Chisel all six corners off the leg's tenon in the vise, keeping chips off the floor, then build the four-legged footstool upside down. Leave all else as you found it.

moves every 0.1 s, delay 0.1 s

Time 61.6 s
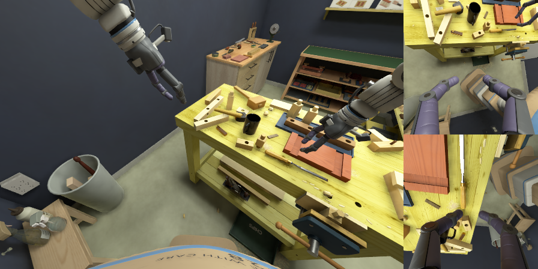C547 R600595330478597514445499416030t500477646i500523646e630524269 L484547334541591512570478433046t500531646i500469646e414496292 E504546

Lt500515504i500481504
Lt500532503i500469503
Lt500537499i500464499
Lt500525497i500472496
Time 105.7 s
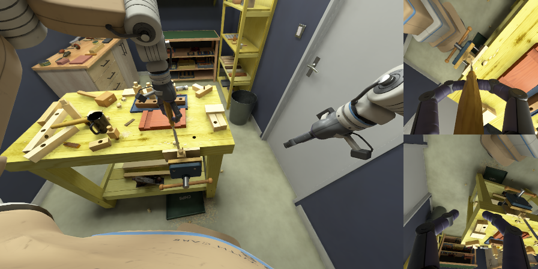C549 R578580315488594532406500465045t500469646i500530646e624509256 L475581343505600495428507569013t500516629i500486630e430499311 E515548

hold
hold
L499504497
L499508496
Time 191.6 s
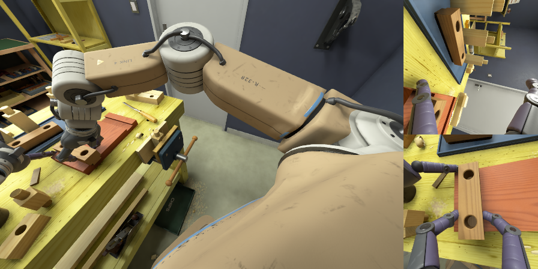C549 R406589311445584503540523589039t500473644i500528646e498520316 L367576320460523589474404513126t500602626i500410639e380552202 E460548

R490500504500499502500 L514506500498501493500i500477473
R490500504 Li500477473
R491499504500500502500 Li500477473
R492499503 Li500477473
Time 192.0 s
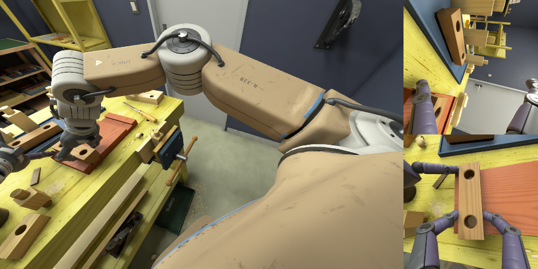C549 R405589312445584502538522590039t500473644i500528646e497521315 L367576320460524589474404514126t500602626i500410639e380552202 E460548

L515506499499501493500i500477473
Li500477473
Li500477473
Li500477473
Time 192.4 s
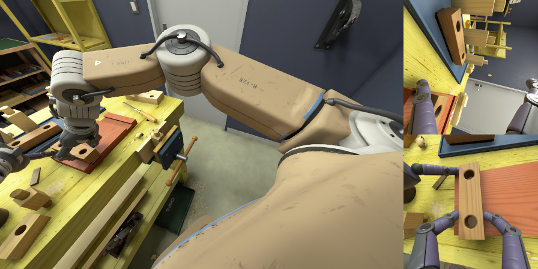C549 R404589312445584502538522590039t500473644i500529646e497521314 L367576320460523589474404513126t500602626i500410639e380552201 E460548

L515506500i500477473
Li500477473
Li500477473
Li500477473
Li500477473
Li500477473
Li500477473
Li500477473
Li500477473
Li500477473
Li500477473
Li500477473
Li500477473
Li500477473
Li500477473
Li500477473
Li500477473
Li500477473
Li500477473
Li500477473
Li500477473
Li500477473
Li500477473
Li500477473
Li500477473
Li500477473
Li500477473
Li500477473
Li500477473
Li500477473
Li500477473
Li500477473
Li500477473
Li500477473
Li500477473
Li500477473
Li500477473
Li500477473
Li500477473
Li500477473
Li500477473
Li500477473
Li500477473
Li500477473
Li500477473
Li500477473
Li500477473
Li500477473
Li500477473
Li500477473
Li500477473
Li500477473
Li500477473
Li500477473
Li500477473
Li500477473
Li500477473
Li500477473
Li500477473
Li500477473
Li500477473
Li500477473
Li500477473
Li500477473
Li500477473
Li500477473
Li500477473
Li500477473
Li500477473
Li500477473
Li500477473
Li500477473
Li500477473
Li500477473
Li500477473
Li500477473
Li500477473
Li500477473
R495500501t500520494i500466488 L514505500i500477473
R498500501500500501500t500508498i500486497 L506500503500501498500i500477473
R501499501500500500500t500499500i500501500 L497493506502500502500i500477473
R501499501t500497500i500503500 L494485505501499501500i500481476
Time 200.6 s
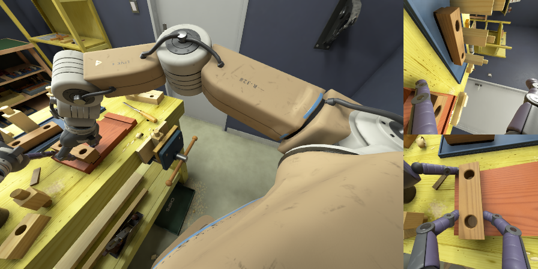C549 R404589312445583502537522590040t500473644i500529646e497521315 L367576321461522589475404513126t500602626i500406636e380552202 E460548

R501500501t500496500i500504500 L496477503i500488482
Rt500493500i500507500 L502464508496500496500i500493487
R504498499t500491501 L506456514491500495500i500504503
R506488499t500494501 L506469511492499496500i500508507
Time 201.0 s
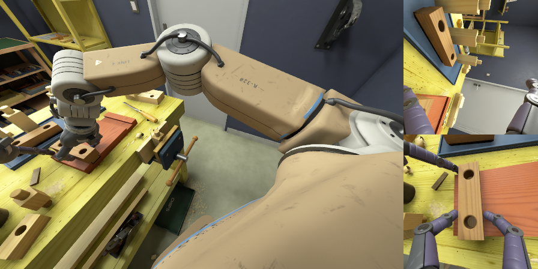C549 R405590312445584502538522590048t500468645i500533646e498521315 L366567323461523589475404514126t500602626i500389620e381547204 E460548

R509477499t500498501i500501500 L504485504
R514469500501501499500 L501497499499500500500i500504503
R519464505502502498500 Li500500499
R525466515503504497500 L502499500i500498497
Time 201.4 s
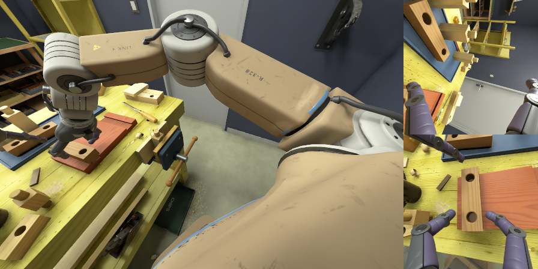C549 R407582312445584503538522590058t500463646i500537646e500515316 L366559326461531587472406521126t500602626i500400631e381540208 E460548

R529474523504505495500
R532476528506507494500
R532477529506507494500
R531478528506507494500
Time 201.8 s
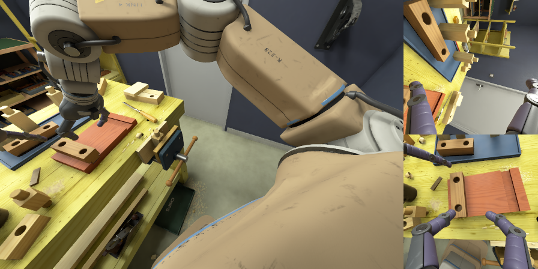C549 R419569321451586512546513588057t500463646i500537646e507505319 L366559326461531587472406521126t500602626i500402633e381540208 E460548

R530479528506507494500
R526483523505505495500
R519487516504504497500
R511492508
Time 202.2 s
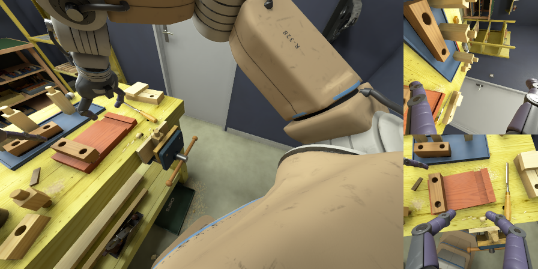C549 R430561333459588524554503584057t500463646i500537646e513498320 L366559326462531587472406521126t500602626i500402633e381540208 E460548

R505497503501501499500
R502499500
hold
hold
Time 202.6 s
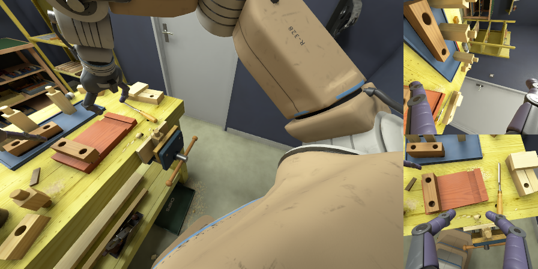C549 R433559336461588526556500583057t500463646i500537646e514496319 L366559326461531587472406521126t500602626i500402633e381540208 E460548

hold
L502498500
R503500500 L503498500
hold
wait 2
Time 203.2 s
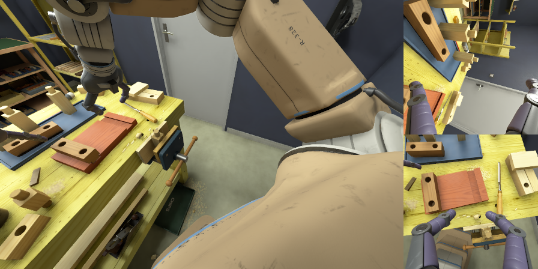C549 R433560335461588526556500583057t500463646i500537646e514497319 L367559326461531587472406521126t500602626i500402633e381540208 E460548

R513501505499506502500 L515498502499502502500
R526503511498512504500e521497515 L531499504498503503500
R539506517497518506500e530495519 L545499507498505505500
R547508521497522507500e535498521 L554499508498506506500
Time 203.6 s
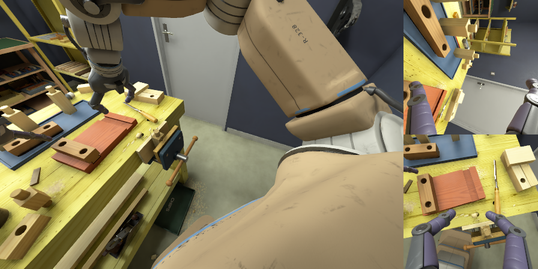C549 R438561338461588529563502578057t500463646i500537646e519496323 L373559327463531587474406523126t500602626i500402633e382540210 E460548

R548508522496524507500e534498518 L556500508498506507500
R549508523496525506500e534499515 L555502508497507507500
R548508522496524506500e532503515 L545508506498506505500
R547509522496524507500e532503512 L534515503498504504500
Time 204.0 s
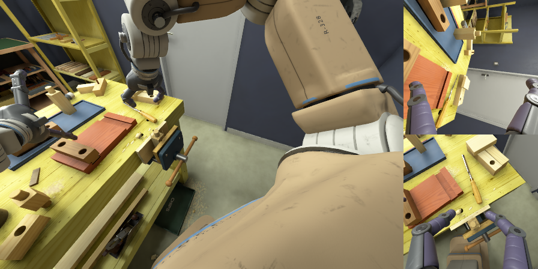C549 R457564348463585537585514552057t500463646i500537646e535494331 L395560331468531590486405528126t500602626i500402633e385540218 E460548

R547509522496524507500e532500508 L518519498499502502500
R547508521496524506500e531503507 L505518493
R546507521497524506500e530508508 L497510488
R546508522497524506500e530511508 L495503484
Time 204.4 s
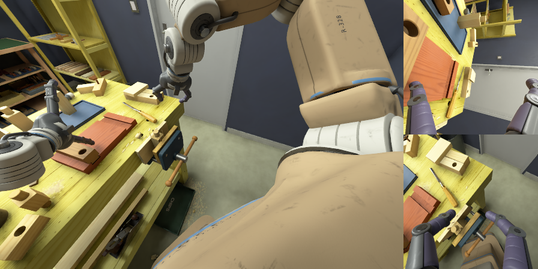C549 R478569358469584544595526518057t500463646i500537646e550495335 L404568330470531590491405530126t500602626i500402633e387543220 E460548

R547508522496524506500e530507504 L494500483i500495495
R547508522496524506500e530505501 L494500482i500493492
R547508521497524507500e530508501 L494500482i500491490
R546507521497524506500 L494500482i500490488
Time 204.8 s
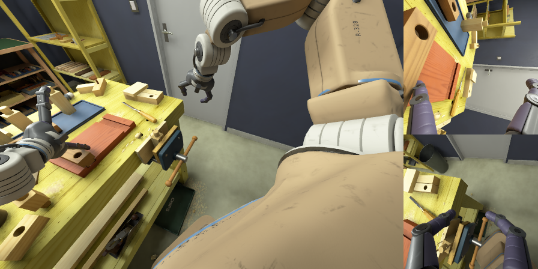C549 R498573368477584549592535483057t500463646i500537646e564498337 L402568324470531590490405529126t500602626i500405636e384544215 E460548

R547508522497524506500 L494500482i500489486
R546507522497524506500 L494498484i500487483
R547507522497525507500 L497490492i500484480e498491497
R546507522497524507500 L501480502i500485479e500486508
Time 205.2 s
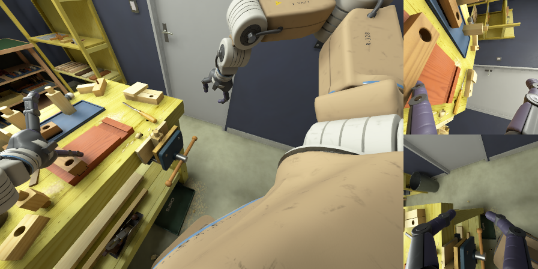C549 R518577378486585551576542450057t500463646i500537646e578505337 L400568318470531590490405529126t500602626i500403634e381543209 E460548

R547508523497524506500 L502473505i500489483e503483512
R547508523497524506500 L501472503i500499497
R546507522497524506500 L500481500i500506505
R546507521497524506500 Li500507507
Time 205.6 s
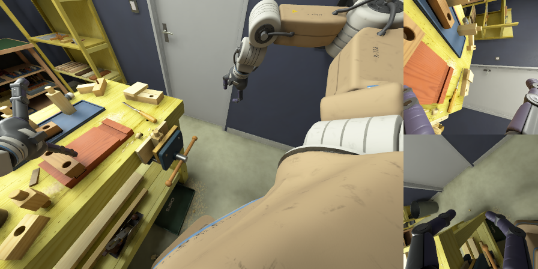C549 R538581389496587549549545425057t500463646i500537646e590514336 L400559320471531590490405529126t500602626i500390621e382537212 E460548

R545507521497524507500
R547507523497524507500 Li500500499
R547507523497524506500
R546507522497524506500 Li500497497
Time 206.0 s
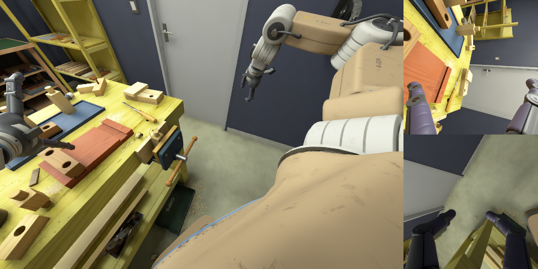C549 R558585398503590544515543411057t500463646i500537646e596520334 L400557320471531590490405530126t500602626i500401632e382536212 E460548

R547507523497524506500 Li500497496
R545505523498523506500
R536504518499519504500
R526502513499514503500
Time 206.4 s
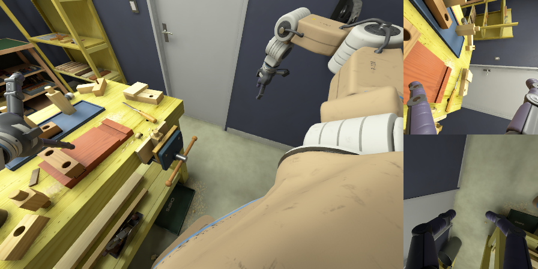C549 R578589408508593537479538410057t500463646i500537646e595522335 L400558320471531590490405530126t500602626i500401633e382536212 E460548

R512499506500507501500
R503498501
hold
hold
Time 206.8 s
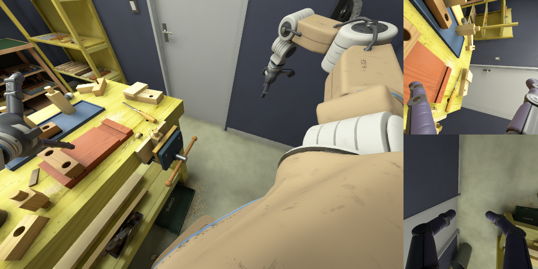C549 R586590412510593534466536413057t500463646i500537646e592521337 L400558320471531590490405530126t500602626i500402633e382536212 E460548

hold
hold
R499498497
R498497496 L499498498
hold
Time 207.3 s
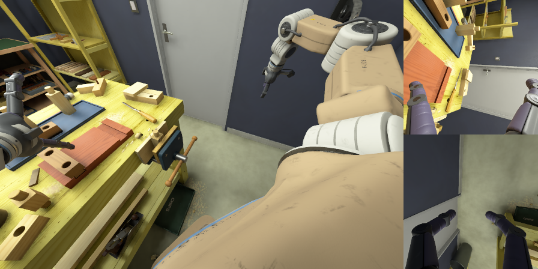C549 R585590412511593535466536413057t500463646i500537646e592521337 L400558320471531590490405530126t500602626i500402633e382536212 E460548

hold
L500499498
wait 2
R499494498e497499502 L500494498e501501501
R499487498e497496502 L500488498e501499500
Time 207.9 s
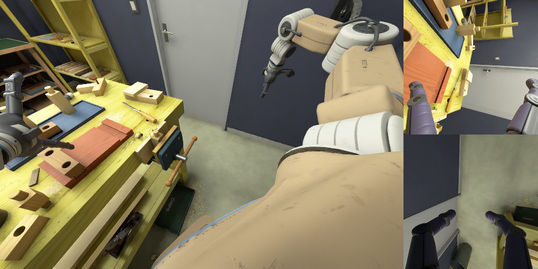C549 R585590412511593535466536413057t500463646i500537646e592522336 L400558320471531590490405530126t500602626i500402633e382536212 E460548

R500481498e497489502 L500480498e502493500
R501475498e497483502 L500475498e502487501
R500471498e496480502 L500471498e502483502
R500468498e495479503 L500469499e502481503
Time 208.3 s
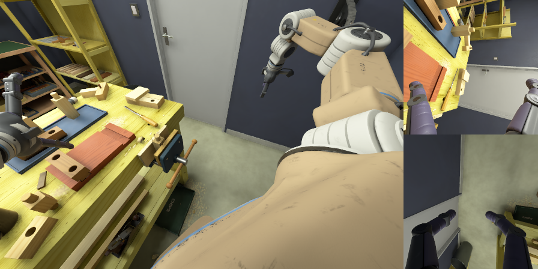C549 R585589412510593535466536413057t500463646i500537646e592526337 L399557320471531590490405530126t500602626i500402633e382541212 E460548

R500471498e495480503 L501472498e502481502
R500476498e496481502 L500475498e502482501
R500477498e497481502 L500477498e501483500
R500475498e496480502 L500476498e502482501
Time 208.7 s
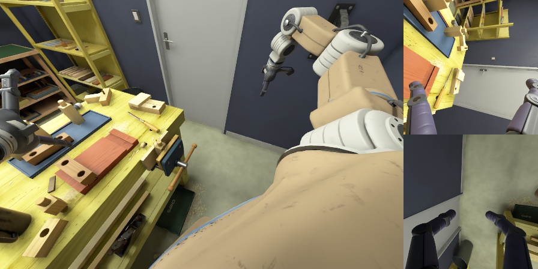C549 R584588413511593535466536413057t500463646i500537646e590527338 L399556321471531590490405530126t500602626i500402633e382543213 E460548

R499475498e496479502 L500475498e502482501
R499476498e497478502 L500477498e502483501
R500478498e497479501 L500479498e502485500
R500483498e498481501 L500484498e502488499
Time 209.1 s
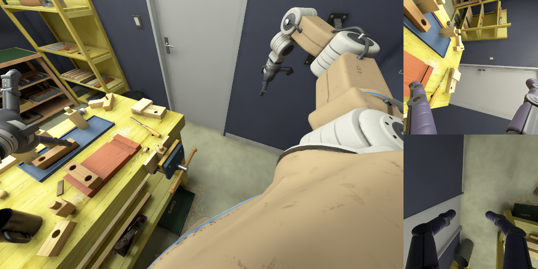C549 R584588413510593535466536413057t500463646i500537646e590528339 L398556321471531590490405530126t500602626i500402633e382545213 E460548

R500491497 L501491498e500496500
hold
L500499499
hold
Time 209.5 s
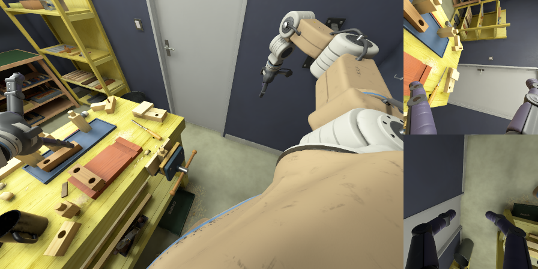C549 R584590413511593535466536413057t500463646i500537646e590527339 L398558321471531590490405530126t500602626i500402633e382547213 E460548

hold
hold
B499500503
B496498513
B491497526
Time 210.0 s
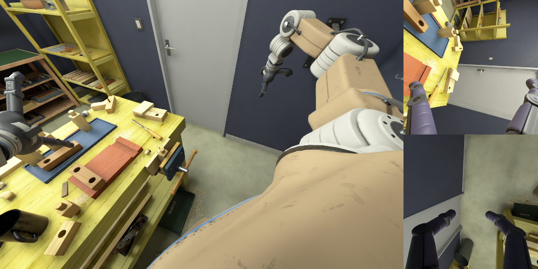C549 R584590413511593535466536413057t500463646i500537646e591527338 L398558321471531590490405530126t500602626i500402633e382547214 E460548

B487496538
B484494549
B481492558
B478491566
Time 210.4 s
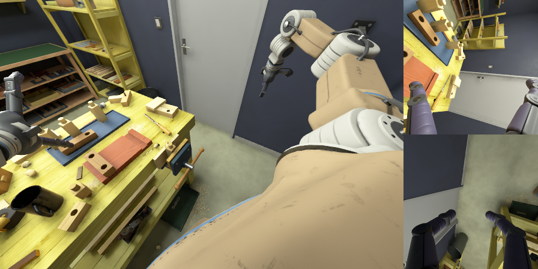C549 R584590413511593535466536413057t500463646i500537646e592527337 L398558321471531590490405530126t500602626i500402633e381547216 E460548

B476491574
B475490577
R499498498 B474490579
B474490577
